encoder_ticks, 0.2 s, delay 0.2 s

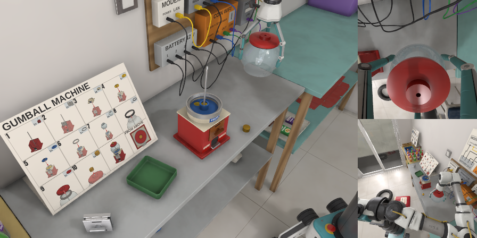R joints 111 108 -97 114 -91 103 18, 288 -512 216, 1 0 -100, -98 21 0, 142, tips 0 -75 199, 68 40 200, -68 40 199. Torso joints 376. Base. Camera 910 318 802, -25 -69 -68, -94 34 0
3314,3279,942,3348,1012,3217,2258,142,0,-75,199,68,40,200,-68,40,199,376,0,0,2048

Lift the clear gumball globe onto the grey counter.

3288,3448,895,3379,942,3153,2123,127,0,-53,201,37,23,202,-36,24,201,378,0,0,2048
